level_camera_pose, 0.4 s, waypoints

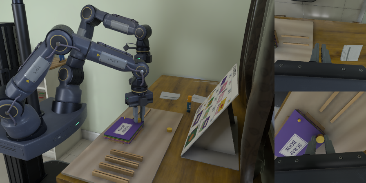R 12 465 901, 0 100 0, 89 0 45, 21. L 30 350 1145, 0 100 0, 37 0 93, 6. Base. Camera 510, 0 35 94, 100 -1 0
R503616475500600500589500545021 L507587536500600500537500593006 B500500500

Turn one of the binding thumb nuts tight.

R503616475500600500600500507007 L507587536500600500537500593008
